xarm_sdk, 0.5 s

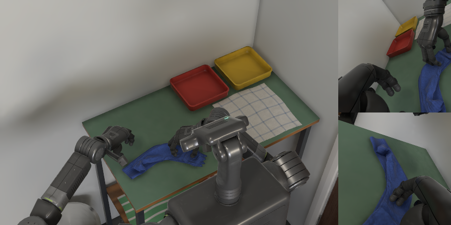R 428 -126 18, 2 2 -100, 68 74 2, 46, tips 16 16 124, 24 77 125, 6 77 125, -10 40 66, -21 39 59. L 479 79 132, 13 -22 -97, -47 84 -26, 34, tips 15 -22 125, 24 -71 125, 7 -72 125, -10 -40 66, -22 -39 59. Base. Camera -537 502 1588, 56 -33 -76, -51 -86 -1
right.set_servo_cartesian([428.1, -126.1, 17.6, 178.7, 0.0, 137.4])
right.set_gripper_position(409)
right.move_thumb(15.5, 16.2, 124.2)
right.move_index(23.7, 77.2, 125.4)
right.move_middle(6.1, 77.5, 125.1)
right.move_ring(-10.0, 40.3, 65.8)
right.move_little(-21.3, 38.8, 59.3)
left.set_servo_cartesian([479.5, 79.4, 132.2, -164.8, 0.3, -150.4])
left.set_gripper_position(303)
left.move_thumb(15.1, -22.3, 124.6)
left.move_index(23.8, -71.4, 125.4)
left.move_middle(6.5, -71.6, 125.1)
left.move_ring(-10.0, -40.0, 66.1)
left.move_little(-21.7, -39.4, 59.2)
base.move(0.0, 0.0, 0.0)

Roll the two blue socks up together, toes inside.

right.set_servo_cartesian([427.5, -125.4, 14.4, 178.7, 0.1, 137.4])
right.set_gripper_position(336)
right.move_thumb(14.5, 21.0, 124.0)
right.move_index(23.7, 72.2, 125.4)
right.move_middle(6.2, 72.4, 125.1)
right.move_ring(-10.1, 40.3, 65.8)
right.move_little(-21.1, 38.9, 59.3)
left.set_servo_cartesian([479.3, 79.5, 132.3, -164.8, 0.3, -150.4])
left.set_gripper_position(301)
left.move_thumb(15.3, -22.4, 124.6)
left.move_index(24.1, -71.4, 125.6)
left.move_middle(6.5, -71.8, 125.2)
left.move_ring(-10.1, -40.0, 66.2)
left.move_little(-21.0, -39.7, 58.4)
base.move(0.1, 0.0, 0.0)
